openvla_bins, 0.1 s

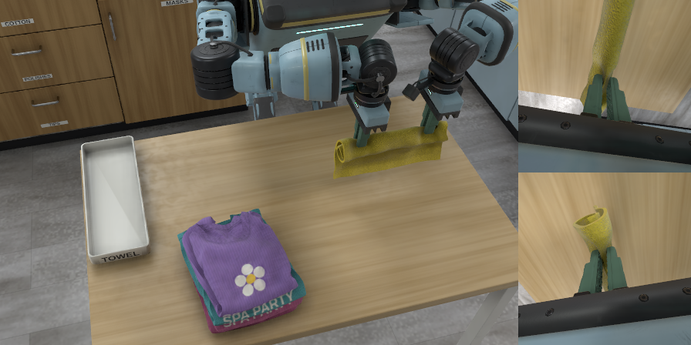R 222 -74 1230, -1 65 76, -24 -74 62, 9. L 378 -105 1258, -2 64 77, -23 -75 62, 8. Base. Camera 1828, 1 -66 -75

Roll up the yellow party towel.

128 122 124 126 127 128 10 128 122 124 126 128 128 15 128 128 128
